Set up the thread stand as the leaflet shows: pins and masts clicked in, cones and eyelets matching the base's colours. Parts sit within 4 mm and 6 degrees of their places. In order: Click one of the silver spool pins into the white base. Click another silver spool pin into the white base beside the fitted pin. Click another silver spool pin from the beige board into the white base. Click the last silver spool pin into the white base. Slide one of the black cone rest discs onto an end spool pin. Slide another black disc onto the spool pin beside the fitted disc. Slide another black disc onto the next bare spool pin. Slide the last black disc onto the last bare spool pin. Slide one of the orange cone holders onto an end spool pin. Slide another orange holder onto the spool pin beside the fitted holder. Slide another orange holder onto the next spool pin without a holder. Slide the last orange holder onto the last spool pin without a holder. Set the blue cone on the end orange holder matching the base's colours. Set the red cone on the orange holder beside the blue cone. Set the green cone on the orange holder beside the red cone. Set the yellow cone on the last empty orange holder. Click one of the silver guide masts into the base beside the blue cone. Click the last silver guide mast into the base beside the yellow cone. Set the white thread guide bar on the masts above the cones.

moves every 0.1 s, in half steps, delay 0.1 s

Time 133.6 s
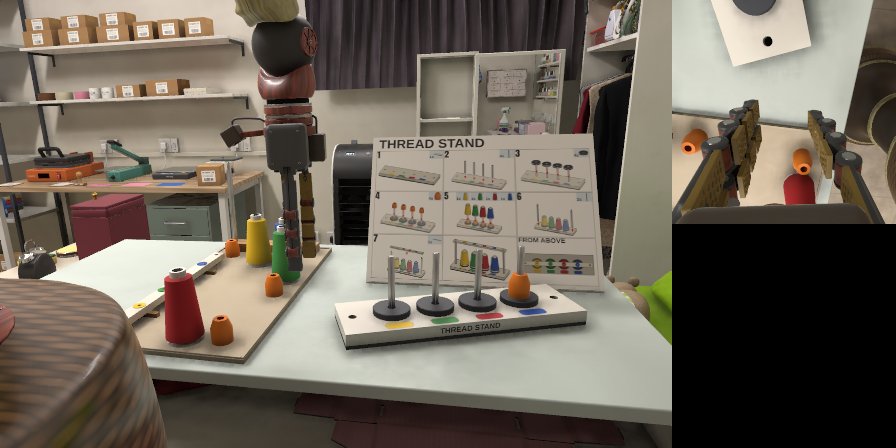C515 R482552413501600500492500400047e449400359

R394512483500506502500
R400516486500506502500
R425530488
R452540492498502502500
R477536496
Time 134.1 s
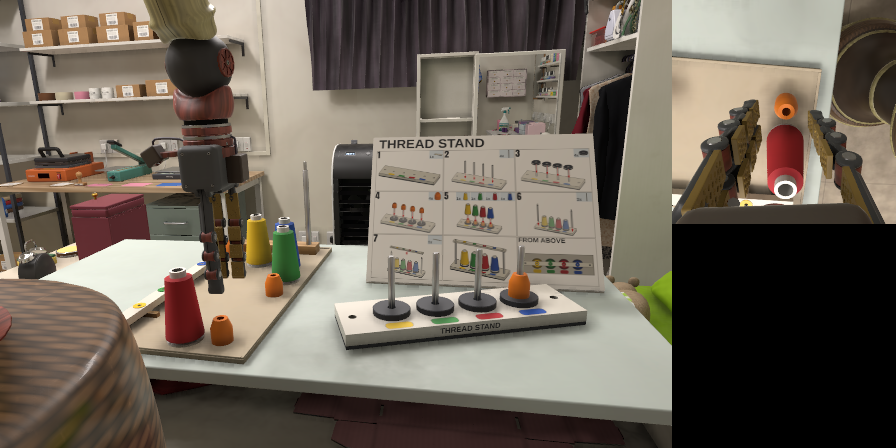C515 R457559409501600500488500401047e438399359

R494522499
R500508498
R502500498502500502500
hold
hold
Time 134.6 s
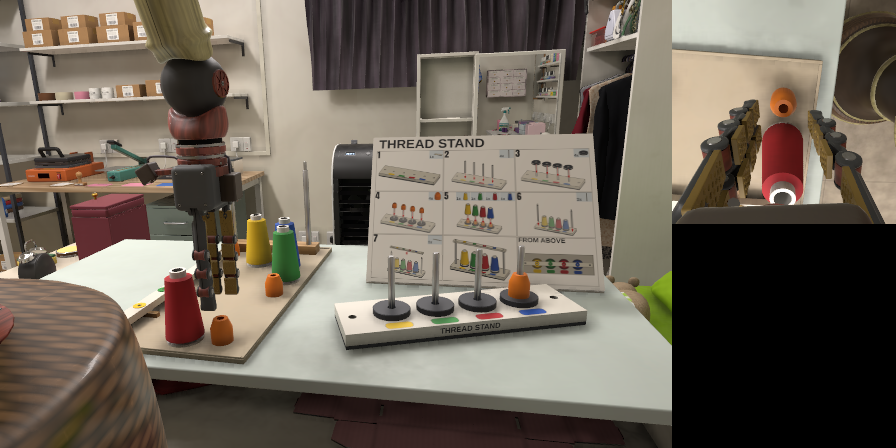C515 R455563409500600500487500401047e438402363

hold
hold
R502498498
R504498497
hold
hold
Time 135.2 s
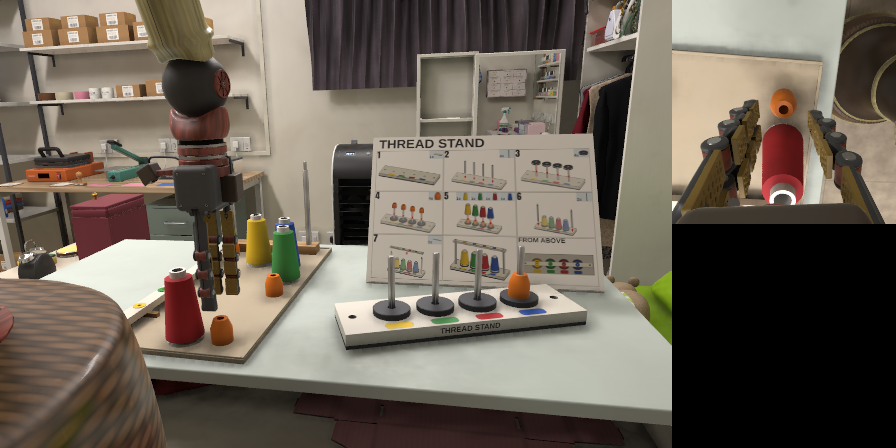C515 R456564409500600500487500401047e438402363

hold
R502512500
R502528500
R502542498
R502542498
R499538496
